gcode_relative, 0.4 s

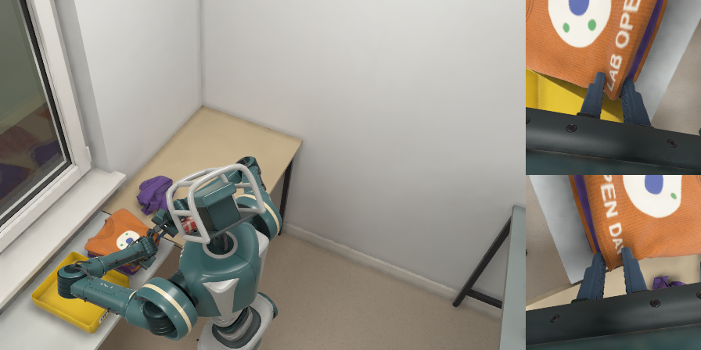R 463 -138 85, 46 24 -86, 85 18 50, 22. L 441 11 85, 50 -2 -86, -85 -18 -49, 22. Base. Camera -493 667 1649, 37 -61 -70, -81 -58 7

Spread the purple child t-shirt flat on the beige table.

T1 G91 G1 X-13.3 Y-4.6 Z14.8 A0.0 B0.0 C0.0 S25.9
T2 G91 G1 X-14.0 Y-0.3 Z13.9 A0.0 B0.0 C0.0 S26.1
